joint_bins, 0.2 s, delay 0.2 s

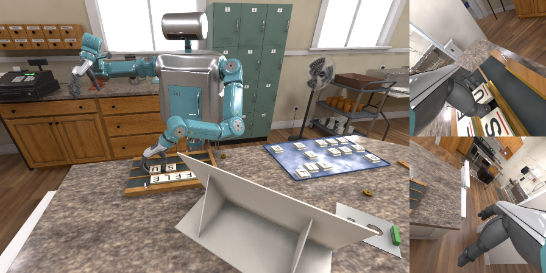R joints 69 73 -30 125 76 -97 42, 421 -342 314, 0 0 -100, 100 0 0, 96, tips 15 -12 123, 21 106 124, 4 106 125. L joints 43 14 -41 90 47 -74 -17, 503 32 36, 0 0 -100, -51 86 0, 50, tips 15 -14 125, 22 -79 126, 4 -80 125. Torso joints 367. Base. Camera 1033 458 542, -82 -31 -48, -35 94 -1

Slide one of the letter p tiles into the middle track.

128 128 128 128 128 128 128 255 128 128 128 128 128 128 128 128 128 130 131 130 137 131 120 132 137 128 128 128 128 127 128 128 128 128 128 128 128 128
